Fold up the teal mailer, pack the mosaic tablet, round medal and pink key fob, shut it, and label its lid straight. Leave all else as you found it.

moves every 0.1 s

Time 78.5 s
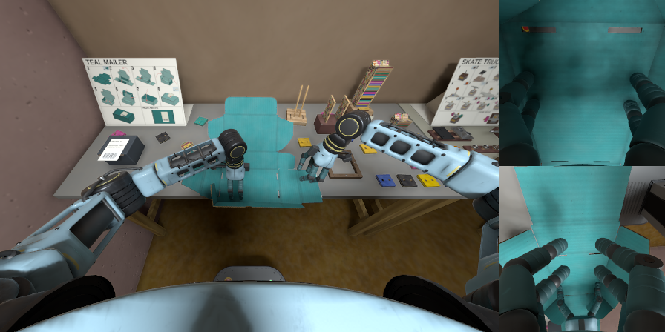C555 R550627332469595492498492400030t519477631i519523631m481523631r481477631e614566277 L488646335500600500503500600106t518561631i519439631m481439631r481561631e423591294 E500554

hold
Lm500500501
R498500501 Lt500499501
Li500501501r500499500
hold
Lm500501500
hold
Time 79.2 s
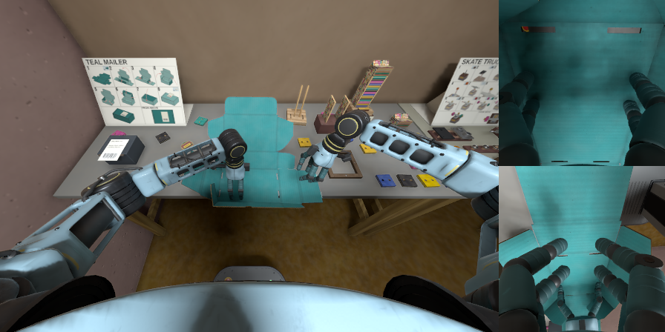C555 R550627333469595493498492400030t519477631i519523631m481523631r481477631e613566277 L488646335500600500503500600105t518561631i519439631m481439631r481560631e423591294 E500554

hold
R505505513496503499500 Lt501500500
R513510527493506499500
R519515540490508498500e476506527
R521517545489509498500e470504532 Lm500501501
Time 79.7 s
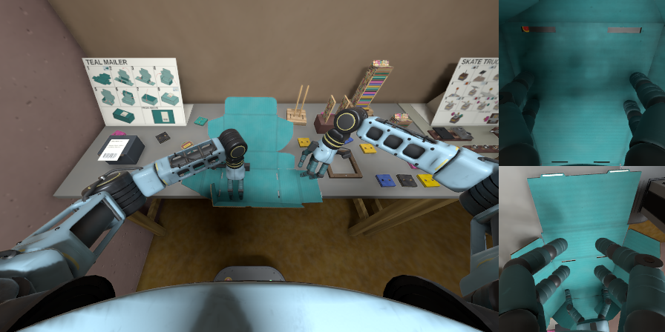C555 R553629339469594488494486401030t519477631i519523631m481523631r481477631e610568281 L488646335500600500503500600106t519561631i519439631m481439631r481561631e423590294 E500554

R518521546488510498500
R512524545488510498500
R501527542489510498500 Li500502501m500502501r500500501
R490526537491509497500
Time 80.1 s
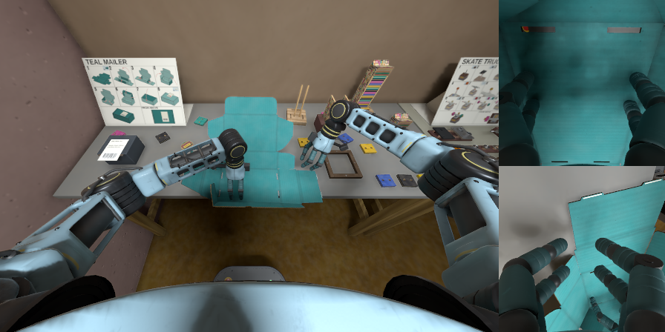C555 R558636352469592478484472405030t519477631i519523631m481523631r481477631e596570292 L488646334500600500503500600106t519561631i519439631m481439631r481561631e423590294 E500554

R474519525494506498500
R463509512498503498500 Li500502500
R465497495506500500500 Lt500499500m500502500
R476488480513498501500
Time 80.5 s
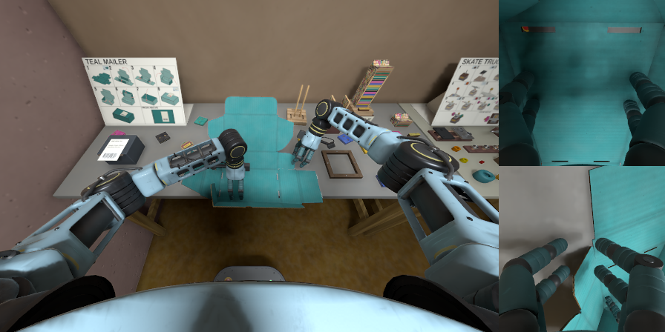C555 R550640358469592476479469407030t519477631i519523631m481523631r481477631e584573299 L488646334500600500503500600105t519561631i519439631m481439631r481561631e423590294 E500554

R487481468518496503500
R492479462520495504500e564489459
R487482462520494502500 Li500503501r500499500
R480489465518494499500 Lt499500500m500502501
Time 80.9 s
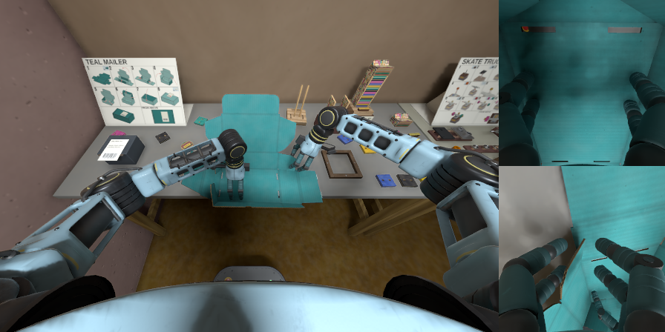C555 R546635349468595494484488402030t519477631i519523631m481523631r481475632e602570288 L488646334500600500503500600105t519560631i519439631m481439631r481561631e423591294 E500554

R473494468516493496500r500502499
R471497471514493495500r500503499 Lr500499500
R470500479512494495500
R469504488510495495500r500503499
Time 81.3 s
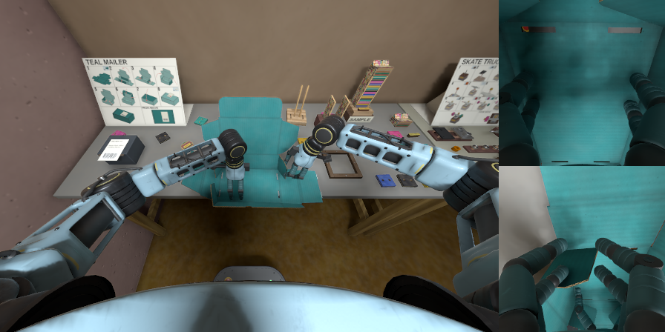C555 R538634341473596508490505401030t519477631i519523631m481523631r481475631e607569284 L488646334500600500503500600105t518561631i519439631m481439631r481561631e423591294 E500554

R469507496509496495500r500503499
R469509501508496495500r500503500
R471511508507497495500
R475514516506499495500 Lt500499501r500498501
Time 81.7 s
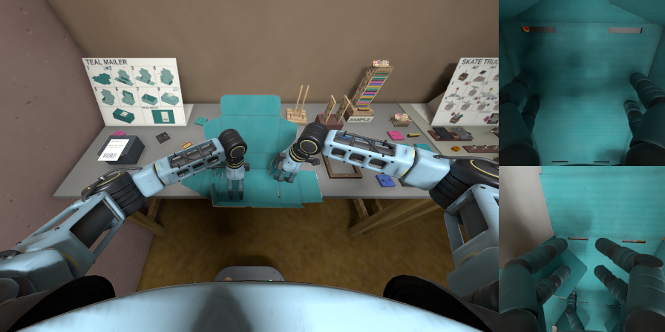C555 R529636340478596515495515401030t519477631i519523631m481523631r481479631e602571288 L488646335500600500503500600105t518561631i519439631m481439631r481561631e423591294 E500554

R477516522505500495500 Li500503502
R480515523505501495500r500499500
R493499512502500498500 Lm500503501
R510479498499500502500r500498501
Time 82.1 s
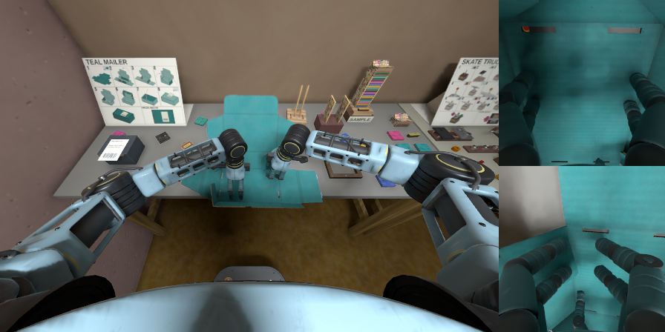C555 R523641347483596520496519402030t519477631i519523631m481523631r481480630e594573293 L488646334500600500503500600105t518561631i519439631m481439631r481561631e423590294 E500554

R526461492496499506500r500497501 Lt501499500i500503501
R534454490495499508500
R533455482494499509500r500497500
R528460470494498509500r500499500e537481469
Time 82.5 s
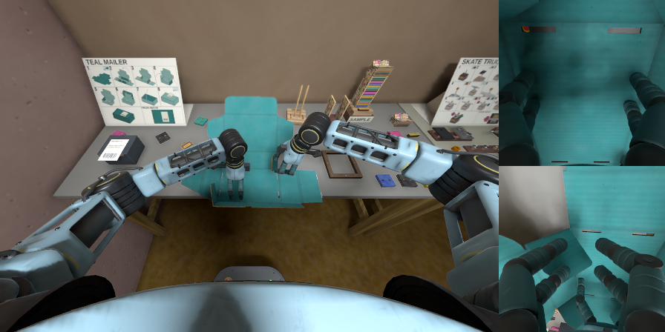C555 R532628344476596516495515401030t519477631i519523631m481523631r481477631e604568287 L488646335500600500503500600105t519561631i519439631m481440631r481561631e423590294 E500554

R532475465496499509500
R542489468499499508500
R552500474502500508500
R557507476503500508500 Li500504500
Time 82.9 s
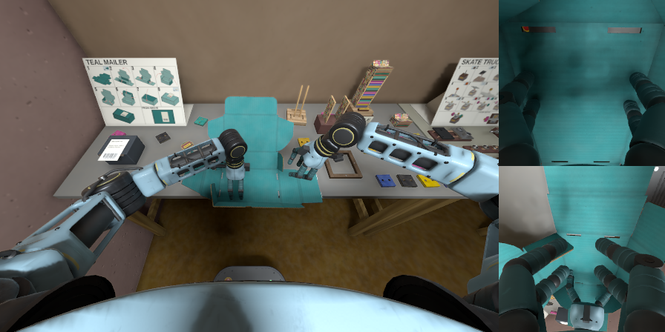C555 R543623334467593514495513401030t519477631i519523631m481523631r481477631e616564274 L488646335500600500503500600105t519561631i519439631m481440631r481561631e423591294 E500554

R549515473504500507500
R537525467504500507500
R525534461504500507500 Li500503501m500502501
R516539456504500507500
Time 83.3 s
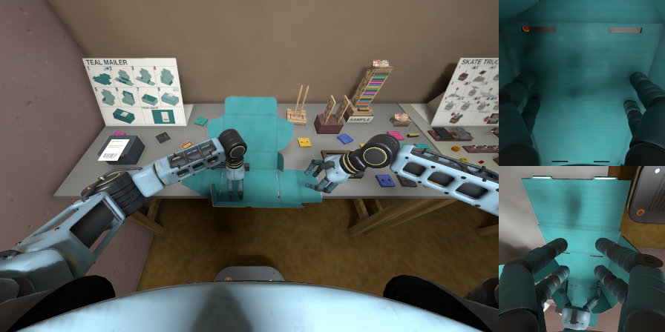C555 R556629325459589518493517402030t519477631i519523631m481523631r481477631e624561257 L488646335500600500503500600105t519561631i519440631m481440631r481561631e423591294 E500554

R507538452504500508500
R498534451504500507500
R480524462504500506500
R463514477502500503500
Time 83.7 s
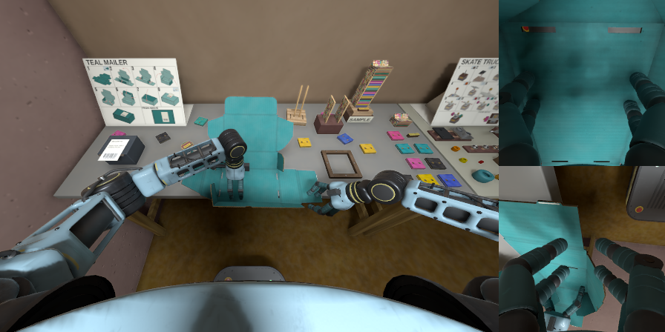C555 R557640311453585523492521403030t519477631i519523631m481523631r481477631e626559246 L488646335500600500503500600105t519561631i519440631m481440631r481561631e423591294 E500554

R462503498498499501500 Lt500499500
R472496516495499499500
R485491528493499498500
R492489534492498498500 Lt499499501r500498500
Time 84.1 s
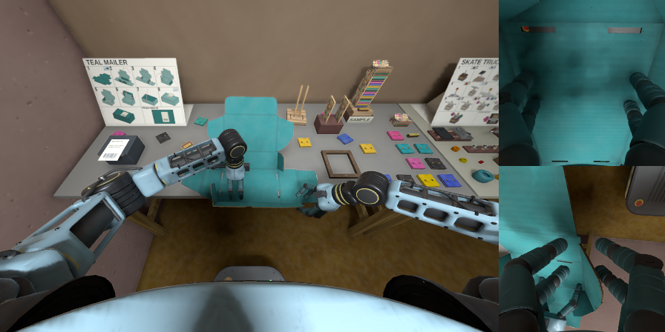C555 R548640313452586520492518402030t519477631i519523631m481523631r481477631e625564253 L488646335500600500503500600105t519561631i519440631m481439631r481561631e423591294 E500554

R494488535492498498500e488509534
R493489535491498498500e486508536
R487492532490498496500m500498500e482509540 Lr500498501
R480495528489498494500e476511545 Li500502502
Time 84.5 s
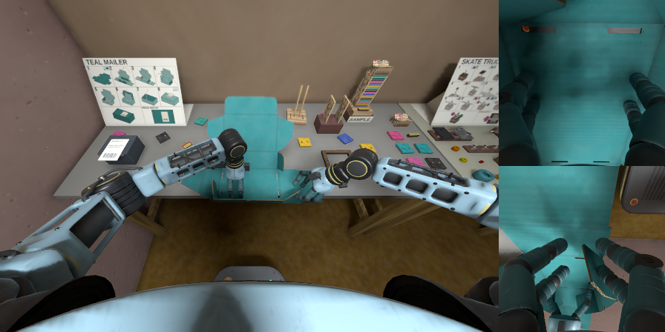C555 R546637323454588510495509401030t519477631i519523631m481525632r481477631e620566264 L488646335500600500503500600105t518561631i519440631m481439631r481560631e423590294 E500554

R474498525488498492500m500496499e471511548
R471500523488498491500 Lt500499500
R469501516489498490500m500496499 Li500502501
R468502507491498490500
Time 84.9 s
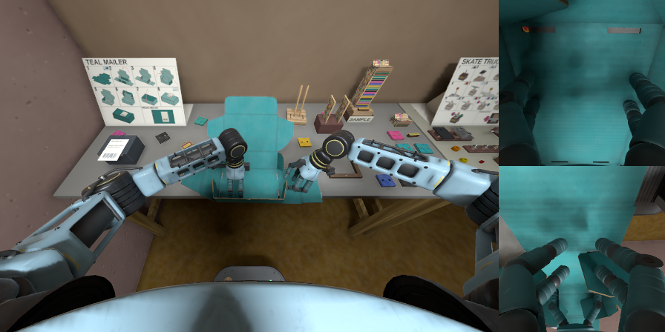C555 R538637330461592497498496400030t519477631i519523631m481523631r481477631e611570279 L488646335500600500503500600105t518560631i519439632m481439631r481560631e423590294 E500554

R468503500492498490500m500497500
R468504496493498490500
R471505489493498491500m500499500 Li500502500
R473506483493499492500
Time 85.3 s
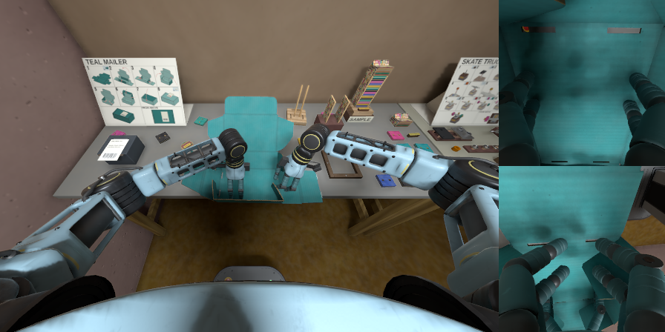C555 R529638329471595488499487401030t519477631i519523631m481521631r481477631e602571288 L488646335500600500503500600105t518560631i519439632m481439631r481560631e423590294 E500554

R476507477493499493500m500501500 Lr500499501
R479506477494499494500m500502500 Lt501499501
R493497489499500498500
R508484505505501502500m500503501
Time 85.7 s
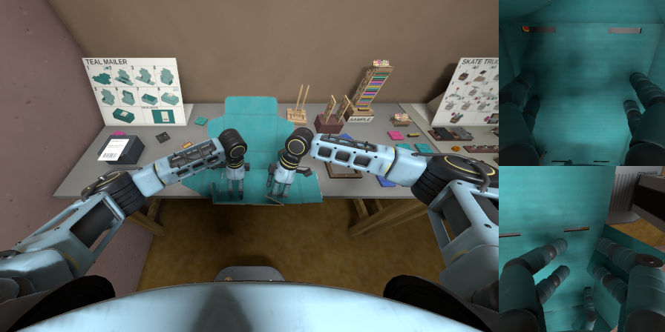C555 R523640323477596482499481402030t519477631i519523631m481521630r481477631e597573291 L488646335500600500503500600105t518561631i519440631m481439631r481561631e423590294 E500554

R523471512510502506500e528483483
R531462510512502508500m500503501 Lt500499500r500499500
R534459505512502509500
R536459502512502509500m500501500
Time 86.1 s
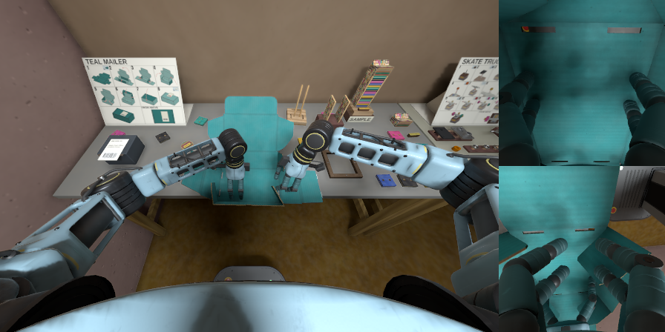C555 R531630326470595493498492400030t519477631i519523631m481523631r481477631e607567284 L488645334500600500503500600105t519561631i519440631m481439631r481561631e423590294 E500554

R540469496509501509500
R543481490505501509500
R535492489502500507500
hold
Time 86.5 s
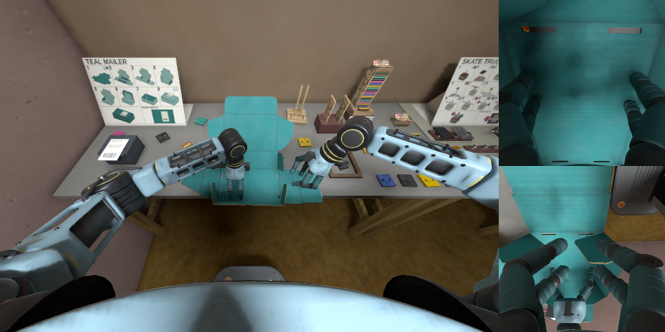C555 R543622324461592502497500400030t519477631i519523631m481523631r481477631e618563271 L488645335500600500503500600105t519561631i519440631m481439631r481561631e423590294 E500554

R509500497
R502500500 Lr500498500
hold
hold
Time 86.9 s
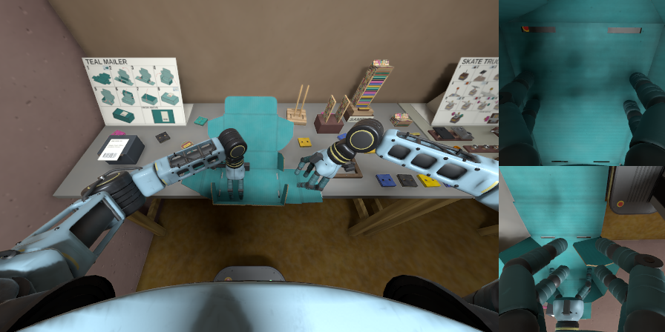C555 R545622324460592501497500400030t519477631i519523631m481523631r481477631e619562268 L488645335500600500503500600105t519561631i519440631m481439631r481560631e423590294 E500554

hold
Re499505500
Re499514497
Re497523496 Lr500499501
Re496529494
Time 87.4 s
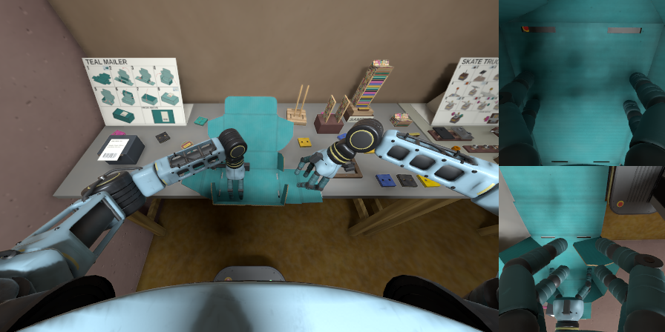C555 R545622324460592501498500400030t519477631i519523631m481523631r481477631e619566267 L488646335500600500503500600105t519561631i519440631m481439631r481560631e423590294 E500554

Re494532494 Lm500503500
Re492535493
Re490537493
R499500500e487539493
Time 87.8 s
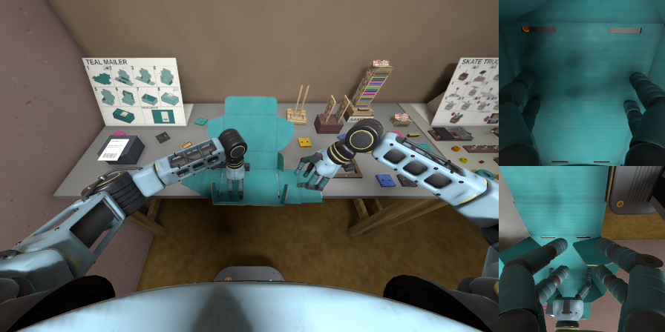C555 R545622324460592501498500400030t519477631i519523631m481523631r481477631e617576266 L488646335500600500503500600105t519561631i519440631m481440631r481561631e423590294 E500554

Re483542493 Lm500502501
R499500500500501501500t500501500i500499500m500499500r500501500e479545491
R511502496500508505500e492532474
R527505490501517512500e512508450
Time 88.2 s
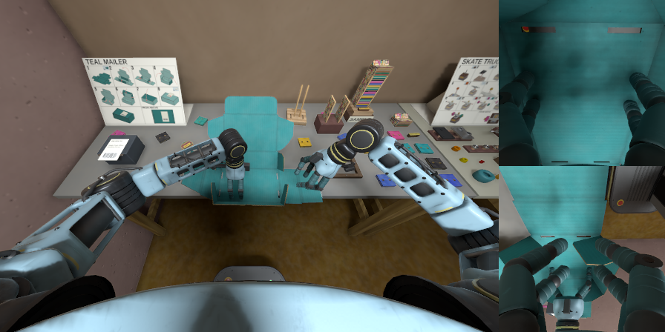C555 R546622323458591502496500400029t519477631i519522631m481523631r481477631e612588262 L488645335500600500503500600105t519561631i519439631m481440631r481561631e423590294 E500554

R541508484502525517500m500499500e529482430
R544510481502529519500e529474421
R541515479502530520500e509495417 Lm500502501
R537523478502531520500e486517414
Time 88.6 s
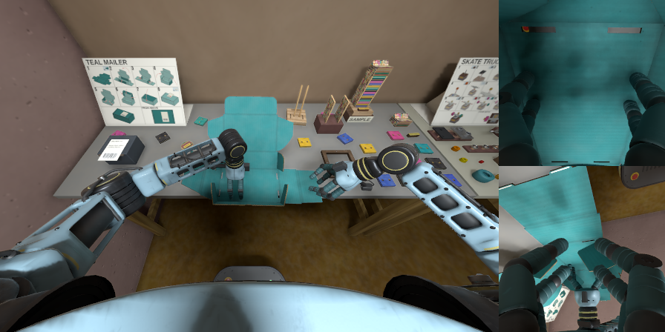C555 R557624319444581517469499405028t519478631i519522631m481522631r481478631e619585240 L488646335500600500503500600105t519561631i519440631m481440631r481561631e423591294 E500554

R536532476502532521500
R537538474502533521500
R534545475502532520500
R528551477502531519500
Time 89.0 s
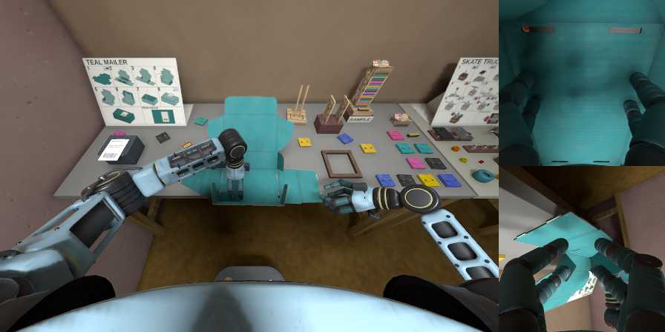C555 R568634312436566540441490420028t519478631i519522631m481522631r481478631e608594215 L488646335500600500503500600105t519561631i519440631m481440631r481561631e423591294 E500554

R517559482501526516500
R506568489500521512500
R493562495500513508500
R481542499
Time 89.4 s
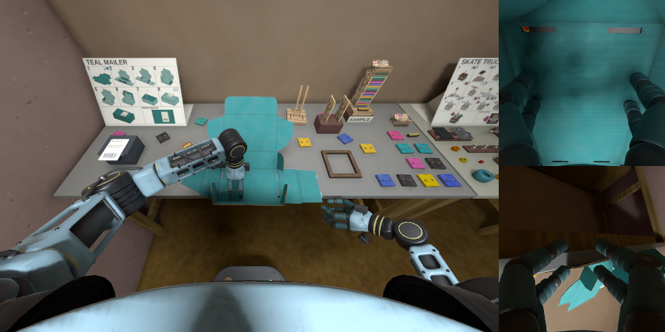C555 R572653309438555556425481437028t519478631i519522631m481522631r481478631e594601206 L488646335500600500503500600105t519561631i519440631m481440631r481561631e423591295 E500554

R473519501500503501500
R469504502 Lm500501501
R473492502500500499500
R482478502502497498500
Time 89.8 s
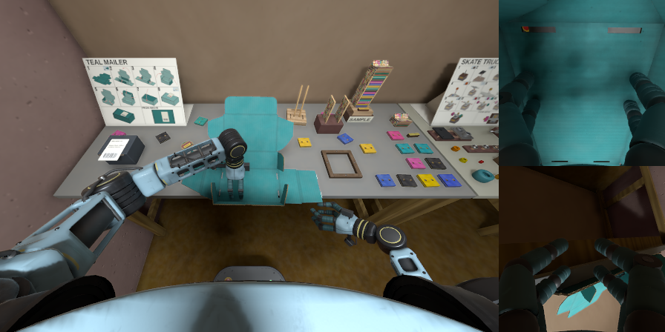C555 R564657309439554558424480439028t519478631i519522631m481522631r481478631e590604205 L488646335500600500503500600105t519561631i519440631m481440631r481561631e423591294 E500554

R491466502503495496500
R497459501504493496500
R496457502505490495500
R492456504506487495500 Li500501501
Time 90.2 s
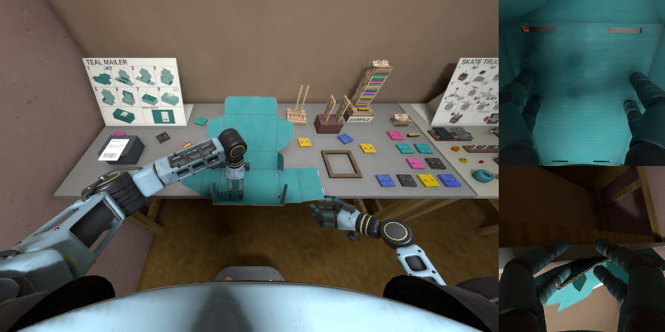C555 R562646309438555556427485433028t519478631i519522631m481522631r481478631e594601204 L488646335500600500503500600105t519561631i519440631m481440631r481561631e423591294 E500554

R487456506507483495500
R484455508508482495500r500501500
R479457509507480495500
R474461511505478496500 Lr500498500
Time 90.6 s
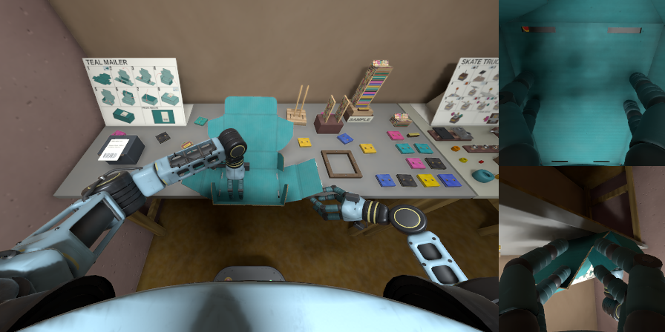C555 R558633311432555548440495420028t519478631i519522631m481522631r481478631e600598209 L488646335500600500503500600105t519561631i519439631m481440631r481561631e423590294 E500554

R470466512503477496500 Lm500501500
R467468512502476496500
R464472513501476496500
R459478514500476496500
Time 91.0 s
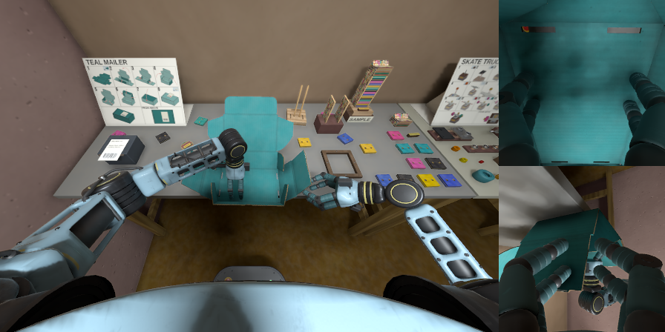C555 R548622315424557532461499408028t519478631i519522631m481522631r481478631e608598224 L488646335500600500503500600105t519560631i519439631m481439631r481560631e423590294 E500554

R455483515500477495500 Li500502500r500499501
R452487515499477495500
R450493515499480494500r500499500
R448501514499484493500
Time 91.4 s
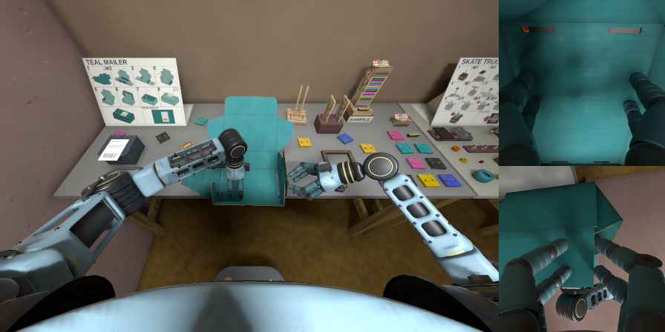C555 R534618319422561512485500401028t519478631i519522631m481522631r481479631e609599245 L488646335500600500503500600105t519561631i519439631m481439631r481560631e423590294 E500554

R447509513500489492500
R446514512500492491500
R465508510500495492500 Lt501499500
R500496506
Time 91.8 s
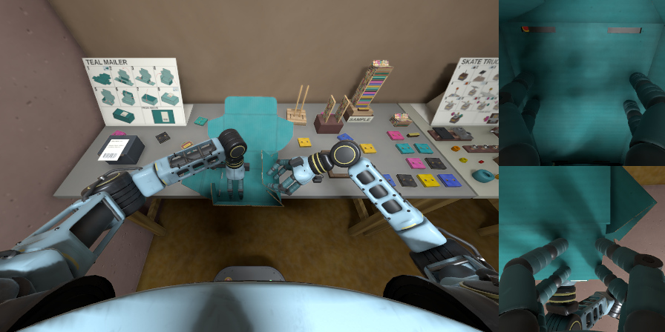C555 R519621322427568503496499400028t519478631i519523631m481525632r481478631e601603260 L488646335500600500503500600105t519561631i519439631m481439631r481561631e423591294 E500554

R535487503501500499500m500497499
R559485501m500495499 Lt500499500
R570491500500502502500m500493498 L499504499
R573498500500502502500m500492498 L500499500
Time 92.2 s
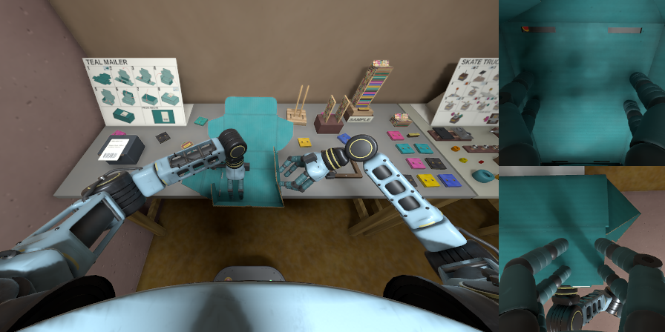C555 R532618323427569503496500400028t519478631i519522631m481528632r481479631e607598256 L488646335500600500503500600105t519560631i519440631m481440631r481561631e423591294 E500554

R572504501500502501500m500490498 L507497502
R570505501500502499500m500489497 L519497504
R558494500500501493500 L530497506i500501501
R542474500500499484500m500495499 L536498506i500499500
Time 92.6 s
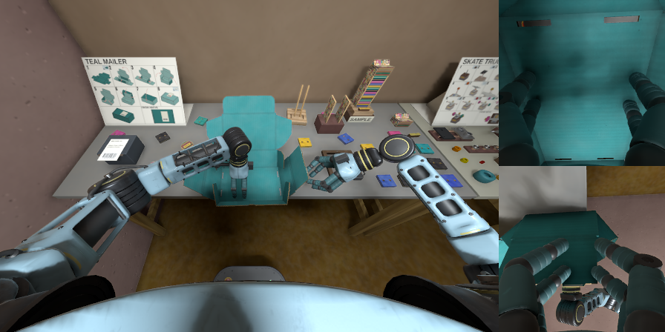C555 R554619323427569504494500400028t519478631i519522631m481518630r481478631e615591247 L493645335500600500503500600103t519560631i519441631m481440631r481560631e428590295 E500554

R516460503500498477500m500499500 L532498510t500501500m500499500
R488457508499497472500m500503501 L520499517r500501500
R470466515496505473500m500505502 L509499524500499500500
R465478525493518478500 L501500528
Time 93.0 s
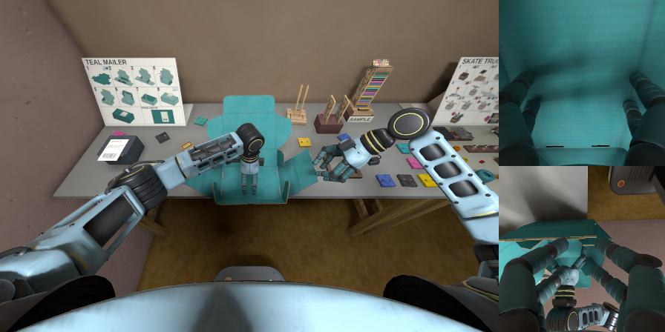C555 R555608325447585501496499400028t519478631i519522631m481519630r481478631e615584259 L500645340499600499503501600104t519560631i519440631m481439631r481560632e437588298 E500554

R467488533491532483500m500503501 L500500530501498499500
R469494537490540486500 L500500529501498499500
R470497538490544488500 L499497524r500501499
R469498539490545488500e462494549 L499491515t499500500
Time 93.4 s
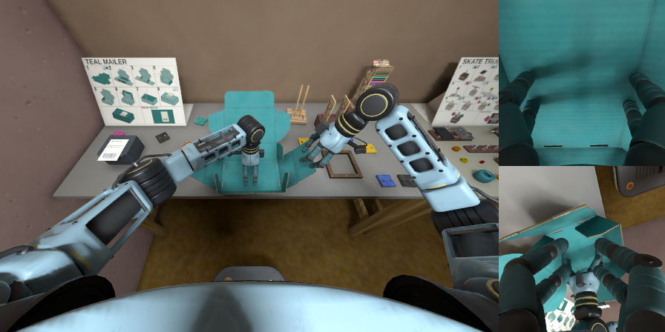C555 R546605335465593507460492409028t519478631i519522631m481522631r481478631e606586275 L501645349500600499501501600104t519560631i519440631m481439631r481560632e443585299 E500554

R469499539490545488500e461487547 L496477504501500497500
R469501538490545488500e460480546 L490458494501500491500
R472506534490545488500e460479541 L484444486500500485500
R474514528490545488500e460484534 L480436480500500480500
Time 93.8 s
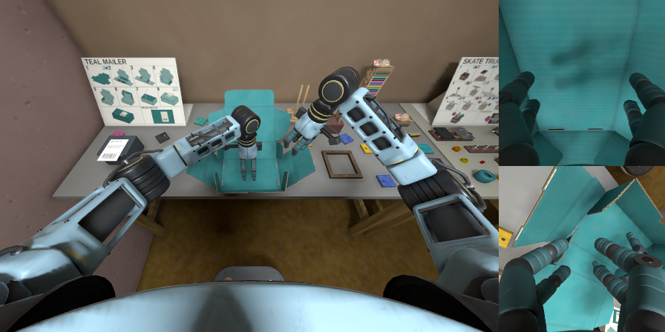C555 R538606347482598508421490439028t519478631i519522631m481522631r481478631e594581289 L499635349507600500500500600104t518560631i519440631m481439631r481561631e436583299 E500554

R477524520490545488500e462488527 L479438471499500478500
R480534514490546488500e463493521 L480445458499500478500
R485534508492539490500 L483458457499500482500
R491524503 L489475467
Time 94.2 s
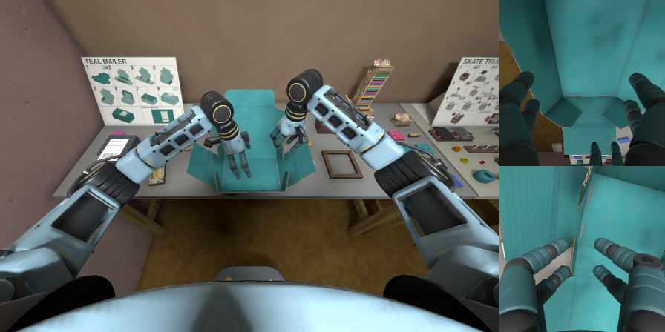C555 R532615353497600502402498482028t519478631i519522631m481522631r481478631e583578297 L494617339529596500500499600104t518560631i519440631m481439631r481561631e419586295 E500554

R496512500498513497500
L499496492
hold
hold
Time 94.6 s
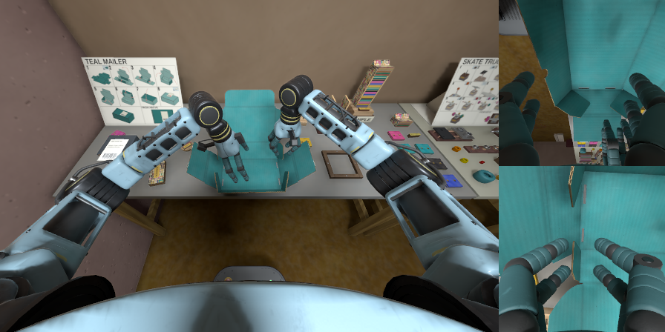C555 R531618354500600500400500494028t519478631i519522631m481522631r481478631e580578298 L493614335534594500500500600104t518560631i519440631m481439631r481561631e415586293 E500554

hold
hold
hold
R501499498 L499499498500500499500
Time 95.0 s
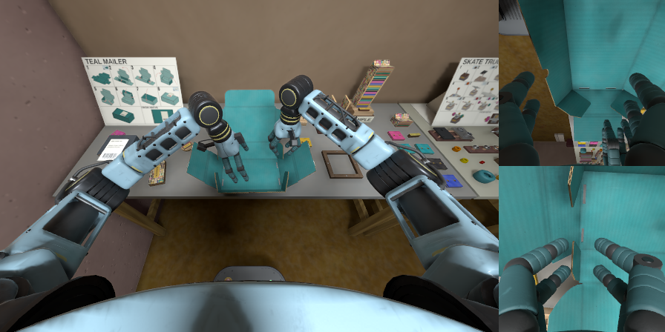C555 R531618354500600500400500494028t519478631i519522631m481522631r481478631e581578297 L493614335534594499500500600104t518560631i519440631m481439631r481561631e415586293 E500554

hold
hold
hold
hold
R502499505500500498500 L501504481501498494500t501488500i500512500m500511500r500487500
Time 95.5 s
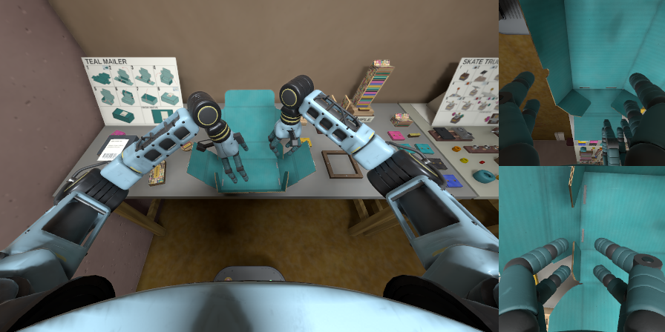C555 R531618353500600500400500494028t519478631i519522631m481522631r481478631e581578297 L493614335534594499500500600104t518560631i519440631m481439631r481561631e415587292 E500554

R504499511500500497500 L501509462502495487500
R505499515500501495500 L502513446503493481500t500488500i500511500m500511500r500488500
R504499516500501494500 L503515441503492478500t500488500i500511500m500510500r500488500
R504502516500501494500 L508516441503492477500t500489500i500511500m500511500r500488500
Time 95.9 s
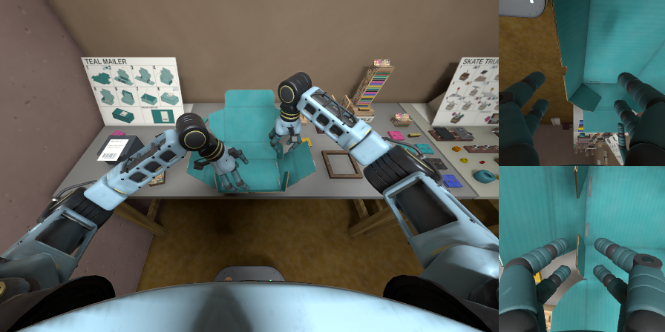C555 R533618357504600499400504494028t519478631i519522631m481522631r481478631e578576299 L494617322548587505494498600077t519545631i519453631m481452631r481547631e405593281 E500554

R504506515501501495500 L516517445503492477500t500495500i500509500m500510500r500495500
R504512510 L527518451503492477500t500497500i500504500m500504500r500495500
R503516506 L537521458503493477500i500503500m500504500
R502518501 L542525466503493477500t500496500i500505500m500504500r500494500
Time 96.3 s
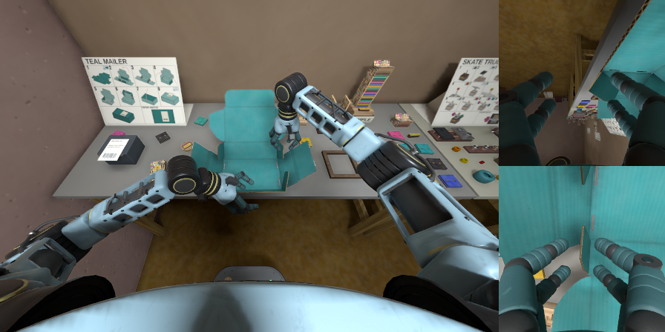C555 R534620362508600499400508495028t519478631i519522631m481522631r481478631e575575301 L501623307567573513485497599062t519539631i519460631m481460632r481539631e398600265 E500554

R501519500 L542532474503492477500t500499500i500502500m500502500r500499500
R501520499500500500500 L535542486503492477500
R500519499 L526549495503492478500r500501500
R500514499 L516540500502494484500
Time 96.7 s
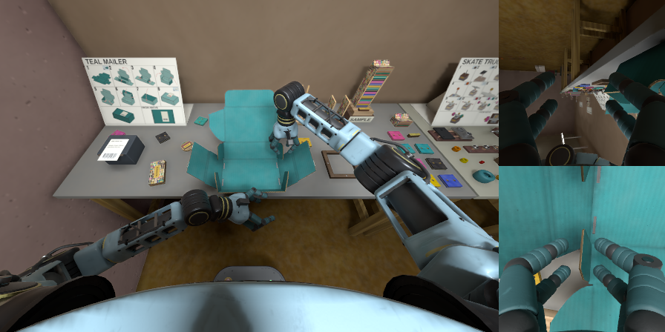C555 R534627362509600499400509495028t519478631i519522631m481522631r481478631e574577300 L513634302582554520476499597059t519537631i519463631m481462632r481538631e401607254 E500554

L507525501
hold
L501504500
hold
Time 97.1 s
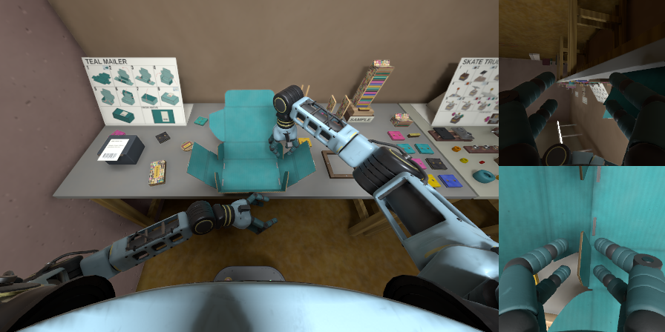C555 R534629362509600499400509495028t519478631i519522631m481522631r481478631e573578300 L514640302585547523473501596059t519538631i519463631m481462632r481538631e402608251 E500554

hold
Rt500491500i500501500m500492500r500508500
Rt500489500m500488497r500512497
Rm500488497r500512497
